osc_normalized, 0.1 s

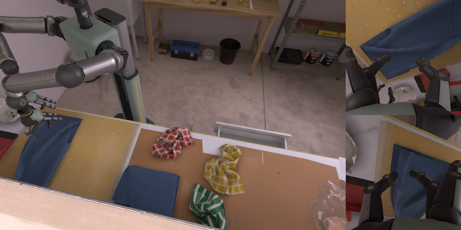R 481 -113 957, -1 0 -100, -76 65 0, 25, tips 0 -22 145, 23 99 132, 0 21 146, -23 102 129. L 555 128 1032, 0 0 -100, 100 0 0, 54, tips 0 37 145, 23 -103 129, 0 -35 146, -23 -103 129. Base. Camera 612 1047 1979, -48 -38 -79, -63 78 1

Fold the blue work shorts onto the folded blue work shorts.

[-0.021, 0.002, -0.047, 0.000, 0.000, -0.075, 0.59, 0.000, 0.000, 0.000, 0.000, 0.000, 0.000, 0.000, 0.000, 0.000, 0.000, 0.000, 0.000, 0.000, 0.000, 0.000, 0.000, 0.000, 0.000, 0.13, 0.000, 0.000, 0.000, 0.000, 0.000, 0.000, 0.000, 0.000, 0.000, 0.000, 0.000, 0.000, 0.000, 0.000, 0.000]
